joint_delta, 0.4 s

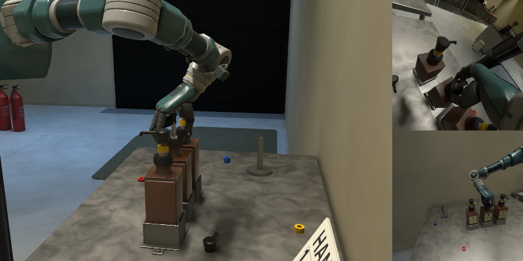R joints 102 63 -121 107 -66 97 40, 363 -291 200, 0 -1 -100, -100 1 0, 34, tips 14 23 124, 24 73 125, 6 71 125, -10 40 60, -21 40 55. Torso joints 733. Base. Camera 46 -1263 506, 34 90 -27, 93 -36 0

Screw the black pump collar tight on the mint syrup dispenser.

R486643530495608324851486t503517496i499494499m500490497r500501497l500501497 B500500500
